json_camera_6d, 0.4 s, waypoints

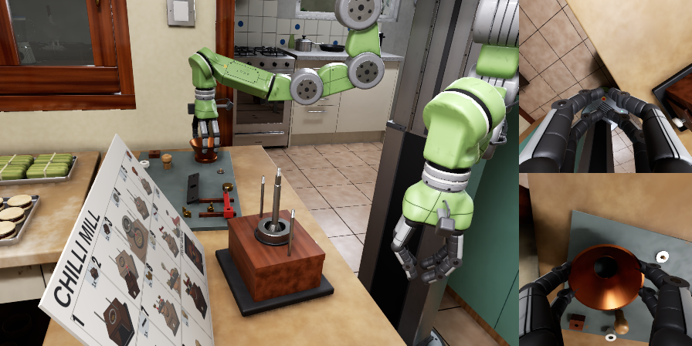R -174 -93 1205, -4 91 41, 40 39 -83, 84, tips 19 -52 146, 18 48 147, -18 48 147, -18 -47 147. L 257 150 599, -5 91 42, -94 -18 28, 4, tips 18 10 147, 18 -10 147, -18 -10 147, -18 10 147. Base. Camera 490, 5 -91 -42
{"right": {"position": [-0.174, -0.093, 1.205], "rotation": [0.916, -0.127, 0.380, 0.398, 0.395, -0.828], "gripper": 0.084, "thumb": [0.019, -0.052, 0.146], "index": [0.018, 0.048, 0.147], "middle": [-0.018, 0.048, 0.147], "ring": [-0.018, -0.047, 0.147]}, "left": {"position": [0.257, 0.150, 0.599], "rotation": [-0.330, 0.381, -0.864, -0.943, -0.177, 0.282], "gripper": 0.004, "thumb": [0.018, 0.010, 0.147], "index": [0.018, -0.010, 0.147], "middle": [-0.018, -0.010, 0.147], "ring": [-0.018, 0.010, 0.147]}, "base": [0.000, 0.000, 0.000]}

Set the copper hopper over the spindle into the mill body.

{"right": {"position": [-0.138, -0.104, 1.048], "rotation": [0.837, -0.193, 0.512, 0.545, 0.375, -0.750], "gripper": 0.069, "thumb": [0.019, -0.044, 0.147], "index": [0.018, 0.039, 0.147], "middle": [-0.018, 0.039, 0.147], "ring": [-0.018, -0.039, 0.147]}, "left": {"position": [0.257, 0.151, 0.598], "rotation": [-0.330, 0.381, -0.864, -0.943, -0.177, 0.282], "gripper": 0.004, "thumb": [0.018, 0.010, 0.146], "index": [0.018, -0.010, 0.147], "middle": [-0.018, -0.010, 0.147], "ring": [-0.018, 0.010, 0.147]}, "base": [0.000, 0.000, 0.000]}
